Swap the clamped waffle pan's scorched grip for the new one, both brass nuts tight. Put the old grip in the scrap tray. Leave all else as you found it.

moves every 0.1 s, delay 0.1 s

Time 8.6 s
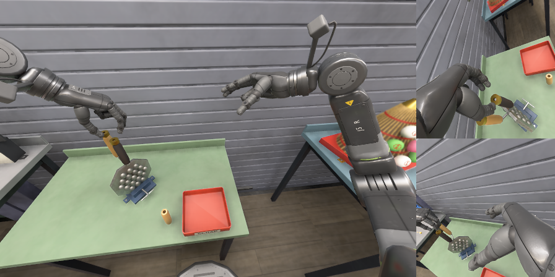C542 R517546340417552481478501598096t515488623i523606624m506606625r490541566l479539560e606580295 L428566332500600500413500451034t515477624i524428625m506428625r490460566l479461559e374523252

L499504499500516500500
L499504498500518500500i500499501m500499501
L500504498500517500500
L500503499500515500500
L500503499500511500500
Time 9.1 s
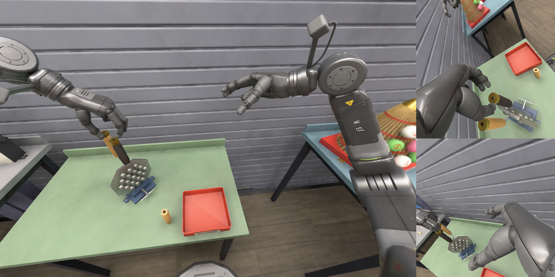C542 R517546340417552481478501598096t515488623i523606624m506606625r490541566l479539560e606580295 L428569331500600500402500479034t515478624i524429626m506429626r490460566l479461559e375525258

L500501499500507500500
L500500498500504500500
hold
hold
hold
hold
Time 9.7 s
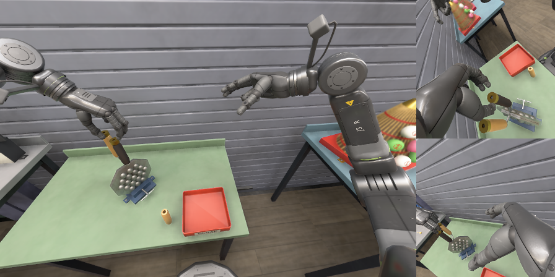C542 R517546340417552481478501598096t515488623i523606624m506606625r490541566l479539560e606580295 L428570331500600500401500488034t515478624i524429626m506429626r490460566l479461559e376526260

hold
L501498499
L501498498
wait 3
L499500499501502501500
L499502499501504501500
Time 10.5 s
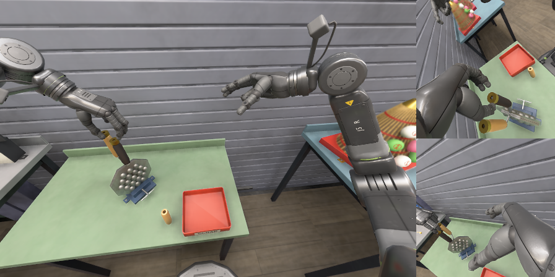C542 R517546340417552481478501598096t515488623i523606624m506606625r490541566l479539560e606580295 L428570331500600500401500489034t515478624i524429626m506429626r490460566l479461559e376526260

L499506499500505500500
L499509499500505500500t500498500i500503500m500503500
L500509499500505500500t500496499m500503499
L500508499500504500500t501489498i499506499m500506498r500499498l500499498
L500505499t500497501i500505500m500504500r500500501l500500501
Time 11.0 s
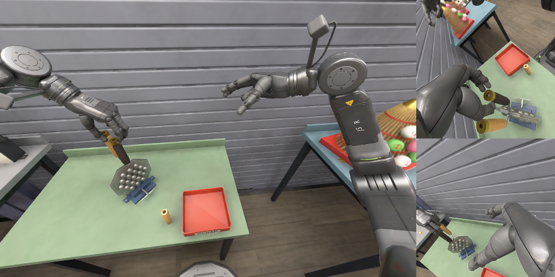C542 R517546340417552481478501598096t515488623i523606624m506606625r490541566l479539560e606580295 L427574331500600500400500498026t515473623i524432625m506432625r490460565l479461559e377527262

L501501499500499500500t500499501i500505500m500503501r500500501l500500501
L501499498500497500500t499499501i500499500m500503501
L500499498500495500500t500499500i500502500m500501500
L499499499501492500500t501488497i499506498m500505498r500500498l500500498
L500499499500486500500t502481494i499511497m500509496r500500497
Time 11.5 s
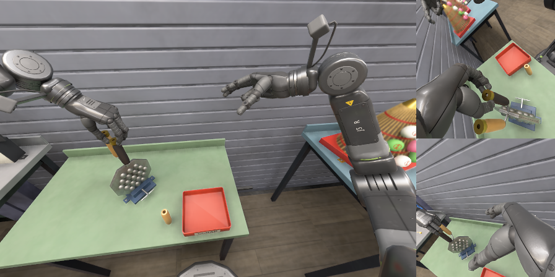C542 R517546340417552481478501598096t515488623i523606624m506606625r490541566l479539560e606580295 L427575331500600500400500493021t515471624i524435626m506435626r490460566l479461560e376528261

L500499499500477500500t502485495i499508497m500508496l501500497
L500498499500469500500t502484494i499509497m499508496r500500497
L500498499501462500500r500500497l501499497e491497475
L500498499501458500500t502482494i498510497m499509496r500500497
L500498499500460500500t502480493i498512496m500510496r500500497l500500498
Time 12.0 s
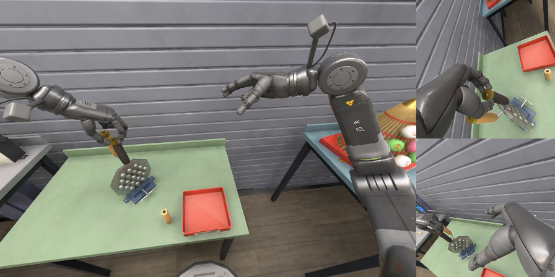C542 R517546340417552481478501598096t515488623i523606624m506606625r490541566l479539560e606580295 L427575331499600500417500444018t515469623i524436625m506436624r491460561l479460555e372526252

L500498500500464500500t503477492i498513496m500511496r500500497l500500498
L500498500500472500500t503477491i498514495l500500498
L500498500500481500500t503475490i497515495m499512495r499499498l500499498
L500498500500491500500t502482495i497511497m499509497r499499498
L499498500500497500500t502483495i498511497m500508497l500499499
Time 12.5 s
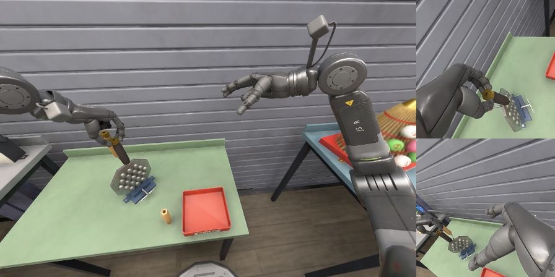C542 R517546340417552481478501598096t515488623i523606624m506606625r490541566l479539560e606580295 L427575331500600500455500411017t515469623i524437625m506437624r490460558l479460552e373519245

Lt502482494r500499499l500499499
hold
L501498500t501486496i498509498m500506498
L506498502t500495499i499503499m500502499
L512498505t500501500i500499500m500499500r500501500
L515498507i500497500m500498500
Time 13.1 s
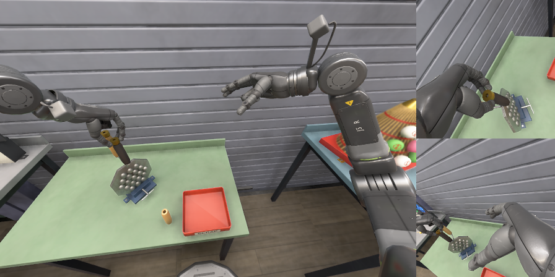C542 R517545340417552481478501598096t515488623i523606624m506606625r490541566l479539560e606580295 L428575332500600500456500410020t515473625i524438625m506438624r490459557l478458551e374518246

L516499508t501497499i500495500m500497500
L512499511t500496499i500496500m500497500
L506500514t499497499i500497500m500497500
L499500514t498497498
L493500511t497498499
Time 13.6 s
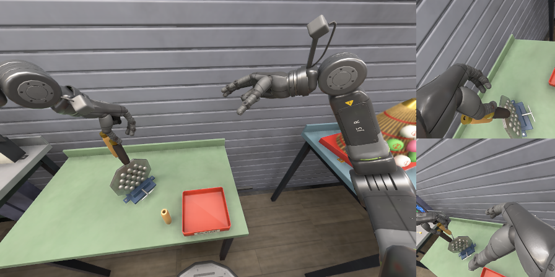C542 R517546340417552481478501598096t515488623i523606624m506606625r490541566l479539560e606580295 L433575337500600500456500410028t519475625i524432625m507434625r490460557l478458551e378514252

L488499507t494498499
L486500503t493501500
L485501497
L487501492t495506501
L491501487t497507502
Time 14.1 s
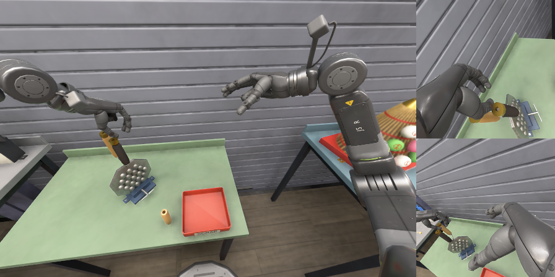C542 R517546340417552481478501598096t515488623i523606624m506606625r490541566l479539560e606580295 L428574340500600500456500410021t514468622i524432625m507433625r490460557l478458551e377516252

L497501485t500508502
L503500485t502508502
L508499487t504506501
L512499491t506503501
L514499496t506500500
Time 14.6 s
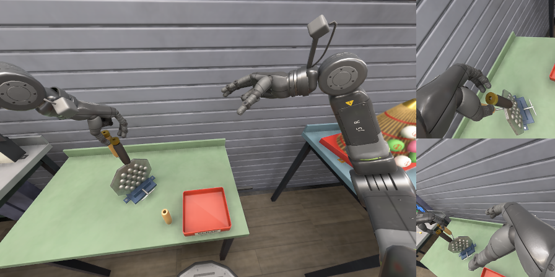C542 R517546340417552481478501598096t515488623i523606624m506606625r490541566l479539560e606580295 L429575333500600500456500410032t512480625i524432625m507433625r490460557l478458551e375517247

L513499502t505497500
L511499507t504495499
L507499511t502493499
L503499513t501492499
L497499513t498492499
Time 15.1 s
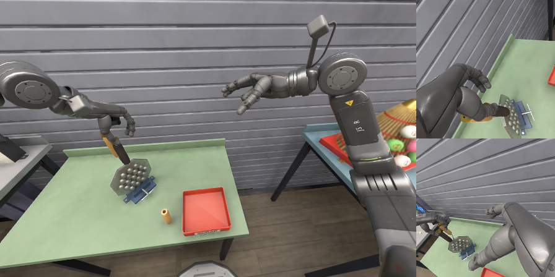C542 R517546340417552481478501598096t515488623i523606624m506606625r490541566l479539560e606580295 L433574337500600500456499410030t520477624i524432625m507433625r490460557l478458551e378514252

L492499510t496494499
L487499506t494496499
L485500500t494499499
L485500494t495503500
L488500489t496506501
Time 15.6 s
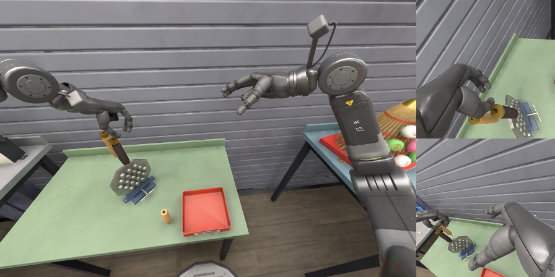C542 R517546340417551481478501598096t515488623i523606624m506606625r490541566l479539560e606580295 L429574340500600500456500410019t517467622i524432625m507433625r490460557l478458551e378515252

L494501486t497508502
L499501484t500510502
L504500485t502511502
L510500487t506510502
L514499492t508505502
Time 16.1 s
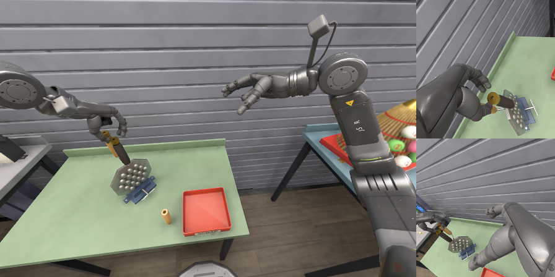C542 R517546340417552481478501598096t515488623i523606624m506606625r490541566l479539560e606580295 L428574334500600500456500410031t510478624i524432625m507433625r490460557l478458551e375517247

L515499498t508500501
L513499505t506497500
L510499509t504494499
L504499512t501493499
L499499512t499493499
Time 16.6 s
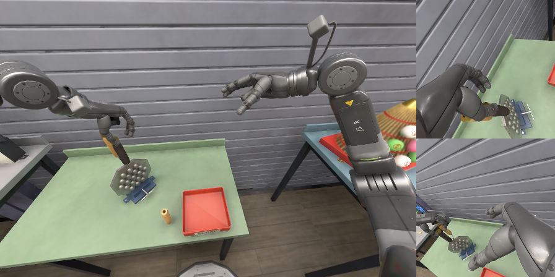C542 R517546340417552481478501598096t515488623i523606624m506606625r490541566l479539560e606580295 L433574336500600500456499410031t520478624i524432625m507433625r490460557l478458551e378514252

L494499510t497493499
L489499508t495495499
L486499503t494498500
L485500498t493501500
L487501491t494504501
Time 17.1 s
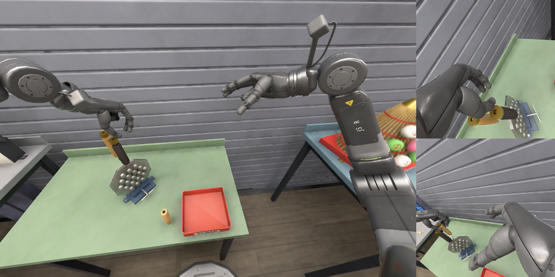C542 R517546340417551481478501598096t515488623i523606624m506606625r490541566l479539560e606580295 L429574340500600500456500410019t518467622i524432625m507433625r490460557l478458551e377516252

L490501487t496506501
L496500484t498508502
L501500483t501510502e493506490
L503500482t504509502
L503500483t507505501
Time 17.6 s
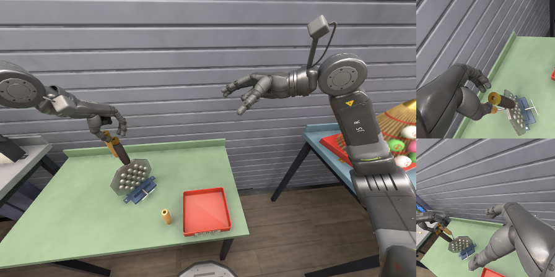C542 R517546340417552481478501598096t515488623i523606624m506606625r490541566l479539560e606580295 L427574333500600500456500410028t512475624i524432625m507433625r490460557l478458551e374519247

L502500490
Lt501499500m500499500r500500503l501502503
L500499499r500501504l500502505
Lt499498500r500500507l501502505
L501499500l500500502
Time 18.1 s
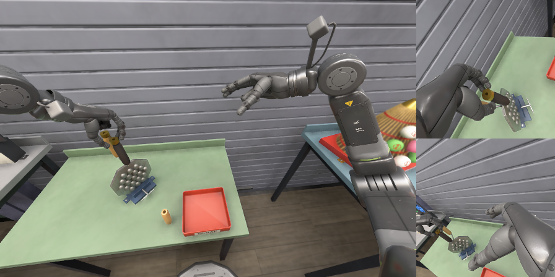C542 R517546340417552481478501598096t515488623i523606624m506606625r490541566l479539560e606580295 L427575331500600500456500410029t516476624i524432625m507432625r490460561l479461556e373519245

L506498503r500500502l500500502
L511498506r500500502l500500502
L514498507r500500502
L513499508m500499501l500500502
L509499511t499496500
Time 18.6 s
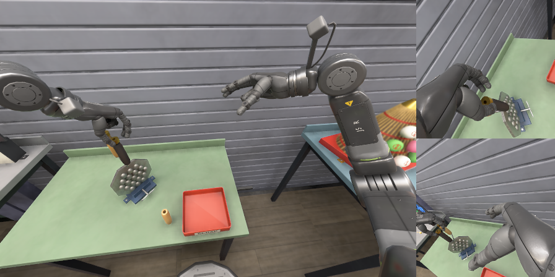C541 R517546340417552481478501598096t515488623i523606624m506606625r490541566l479539560e606580295 L432574334500600500456499410031t516478625i524432625m507432625r490460565l479461558e376517249

L503499513
L496500514t496495499
L490500512
L486500506t493500500
L484500499t494504501
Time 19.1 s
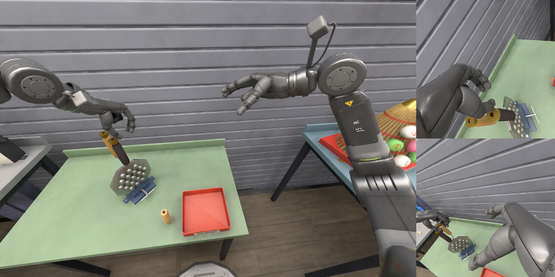C542 R517546340416551481478501598096t515488623i523606624m506606625r490541566l479539560e605580295 L431574340500600500456500410023t516470623i524432625m507431626r490460566l478461559e378515253

L485500493t496506501
L489500488t499507501
L496499485t501506501
L501499484t503505501
L503499484t503503500
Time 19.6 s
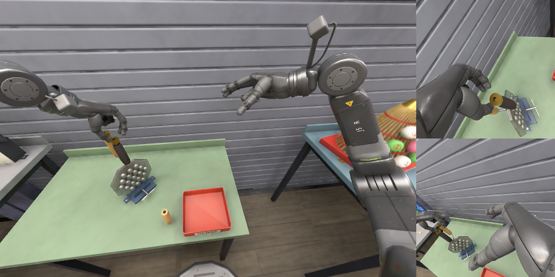C542 R517546340417552481478501598096t515488623i523606624m506606625r490541566l479539560e606580295 L427574335500600500456500410031t511477625i524432625m507431626r490460566l478461559e375519248

L502499485t504499500i500502500m500504500
L501499491500499500500t502498500i500504500m500506500
L501499496500498500500i500504500m500506500
L500499499500497500500t501498500i499500500m500501499
L500499499500496501500t501493498i499502499m500503498r500500499
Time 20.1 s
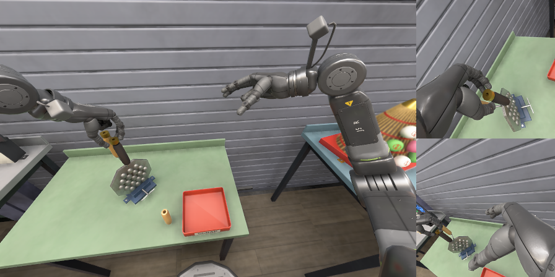C542 R517546340417552481478501598096t515488623i523606624m506606625r490541566l479539560e606580295 L427574331500600500458500409026t515476625i524434625m507435626r490460566l478461559e373519245

L500499499500491500500t501487497i499505498m499506497r500500497l501500498
L500499498500486500500t502481494i499509497m499509496
L500498498500483500500t501485496r500500497l501499497
L501497499500482500500t501486496i499509498m500509497r500500497
L500496499500484500500i499510498r500500497l500500498
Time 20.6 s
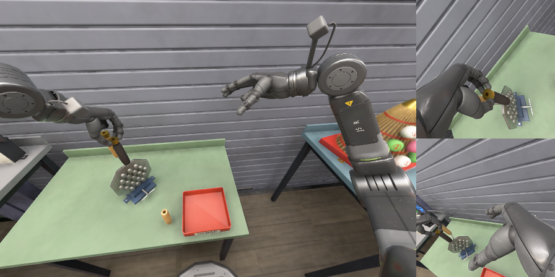C542 R517546340417552481478501598096t515488623i523606624m506606625r490541566l479539560e606580295 L427574331500600500478500402017t516468623i523435625m506437624r490460562l479460556e375515244

L500496499500487500500t501485495r500500497l500500498
L500497499500492500500m500509497r500500497l500500498
hold
Lr500499498l500499498
hold
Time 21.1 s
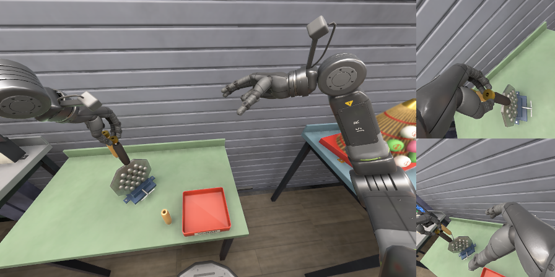C542 R517546340417552481478501598096t515488623i523606624m506606625r490541566l479539560e606580295 L427573331500600500494500400017t516469623i524436625m506438625r491460558l479460553e379510245

Rt500503501i500494501m500497500 L500497499
Rt500508501i500489501m500492500 L501490499i498510497r499499499l500499498
R499500499t500512501i501486501m500488500 L500482498
R492503499500499500500t500511500i501488500m500488500 L496477497501499501500
R483507499500498501500t500511500i500489500m500488500 L491476496r500498499
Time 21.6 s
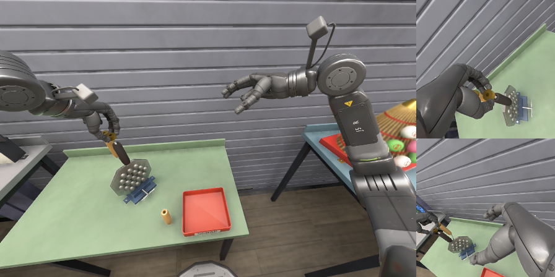C542 R516547340417552480477501597077t515500624i524590626m506594625r490541566l479539560e605581295 L426567331499600500495500400017t516469623i524436625m506438625r490458556l478458551e379508243

R470513500500496502500t500512500i500489500m500488500 L479480492503500503500
R460519501500495502500t500514500i500489500m500488500 L466484488505499504500e482521474
R454521502499495502500t500512500i500495500m500488500 L456488484506498505500
R450522502499495502500t500503500i500495500m500495500 L450489482506498506500
R450523501500494502500t500502500m500496500 L449488482507499507500
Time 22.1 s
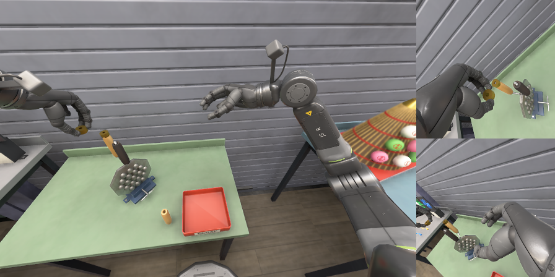C542 R498555340417549473470501595046t515516624i524578626m506577625r490541566l479539560e596586300 L411559326493599507496507400017t516469623i524436625m506438625r490457556l478458550e373516232

R451524501500494503500t500503500 L449488482507498507500
R452523502499494503500t500509499i499496499m500495499r500500499l500501499 L450489482507498507500
R452523502499494503500t500501500i500499500m500499500r500500501l500501500 L450489482507497507500
R453523502500495502500t500499500i500501500r500500501e462514504 L450489482507497507500
R452524502500495502500t500498500 L451489482506497507500e498566508
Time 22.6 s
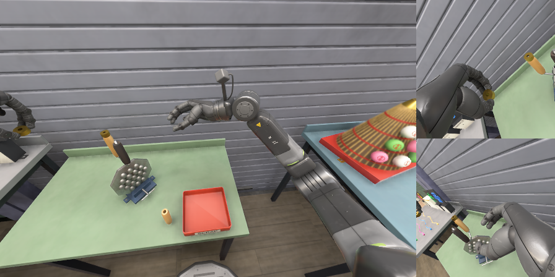C542 R471567341419545463459501591038t515520624i523573625m506574625r490540566l478539559e578593305 L383554317482596521498521402017t516469623i524436625m506438625r490457556l478458550e363545221

R452523501499495502500i500501500 L454490484505497506500
R453522499499495503500e470499505 L459490485505497506500
R456521495500496502500e473498504 L470492488504498505500
R460520491500497501500e472502500 L481494491503498504500
R468516489 L491496495
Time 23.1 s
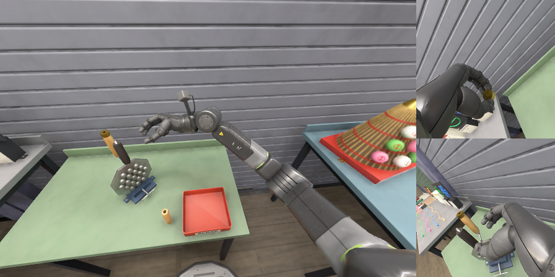C542 R446580340421542455451500587040t515519624i524575625m506574625r490541566l478539560e560596306 L362550310472592529500530405017t516469623i524436625m506438625r490457556l478458550e364570224

R478510490
R490505494 L501498499
R498501497
hold
R501498499500500501500
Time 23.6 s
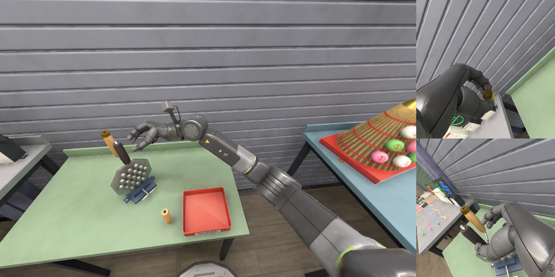C542 R438584337421541455450500587040t515519624i524575625m506574625r490541566l478539560e553598305 L360549310471591529500530405017t516469623i524436625m506438625r490457556l478458550e365572225

hold
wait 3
R502498499 L502498499
R503497499 L503497500
hold
L502498499
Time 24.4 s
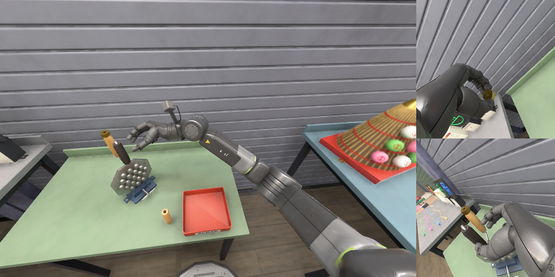C542 R438584337421541454450500587040t515519624i524575625m506574625r490541566l478539560e553598305 L361549310471591529500530405017t516469623i524436625m506438625r490457556l478458550e365571225

hold
hold
R495503496t500501500i500499500m500499500
R489507493t500506499i500497499m500497499r500500499l501500499
R485509490t500502500i500498500m500498500l501500500
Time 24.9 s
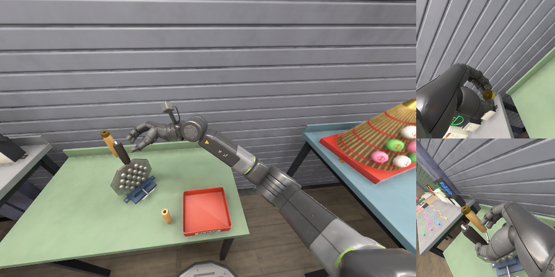C542 R437585336421541454450500587039t515520624i524574625m506574625r490541566l478539560e553598305 L361549310471591529500530405017t516469623i524436625m506438625r490457556l478458550e364571225

R485509490t500502500
R487507491t500506500i500497500m500497500r500500498l500500499
R490505493t500503500i500496500m500496500r500500501l500499500
Rt500503500i500498500m500498500r500500501
Rt501508498i499495499m500495498r500500498l500500499
